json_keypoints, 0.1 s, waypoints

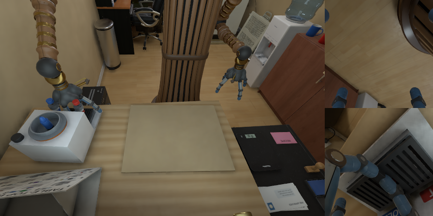R 480 -663 829, -4 3 -100, 100 -5 -4, 10, tips 0 -15 162, 116 0 177, 0 15 162, -116 0 177. L 200 323 752, 0 11 -99, 20 -97 -10, 195, tips 0 110 179, 110 0 179, 0 -110 179, -110 0 179. Base. Camera 1029 -240 1492, -65 5 -76, 3 100 4
{"right": {"points": [484.7, -667.6, 948.5, 465.1, -662.6, 829.3, 495.0, -664.3, 828.0], "thumb": [0.0, -14.8, 161.7], "index": [115.9, -0.1, 176.7], "middle": [-0.1, 14.8, 162.0], "ring": [-115.8, 0.2, 176.8]}, "left": {"points": [200.6, 309.9, 871.1, 222.3, 217.7, 740.5, 178.4, 427.4, 763.0], "thumb": [0.0, 109.8, 178.8], "index": [109.8, 0.0, 178.8], "middle": [0.0, -109.8, 178.8], "ring": [-109.8, 0.0, 178.8]}, "base": [0.0, 0.0, 0.000]}

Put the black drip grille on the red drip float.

{"right": {"points": [485.9, -666.7, 946.1, 471.9, -662.5, 826.6, 491.8, -663.7, 825.8], "thumb": [0.0, -4.2, 154.0], "index": [116.2, -0.1, 176.6], "middle": [-0.1, -0.8, 149.1], "ring": [-115.4, 0.3, 176.9]}, "left": {"points": [200.9, 309.8, 871.0, 222.5, 217.6, 740.4, 178.6, 427.3, 762.9]}, "base": [0.0, 0.2, 0.001]}
